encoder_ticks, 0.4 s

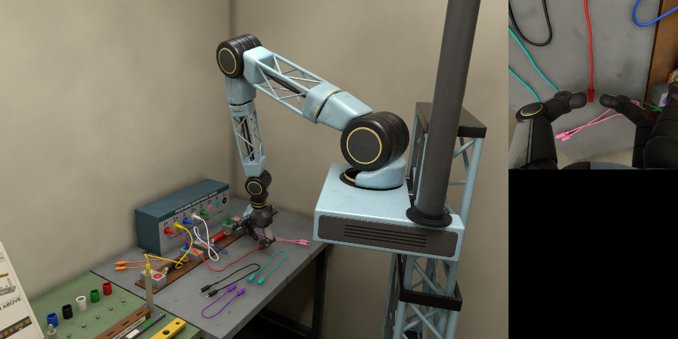R joints 23 63 -15 121 -26 -11 30, 454 -346 41, 3 -19 -98, 83 -55 13, 19, tips 0 -22 158, 30 125 157, 0 21 160, -30 122 159. Torso joints 736. Base. Camera 78 1042 832, 26 -91 -32, -96 -28 1
2311,2769,1878,3419,1758,1923,2392,19,0,-22,158,30,125,157,0,21,160,-30,122,159,736,0,0,2048

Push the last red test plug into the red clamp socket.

2304,2816,1877,3390,1770,1905,2391,19,0,-22,158,30,125,157,0,20,160,-30,126,156,736,0,0,2048
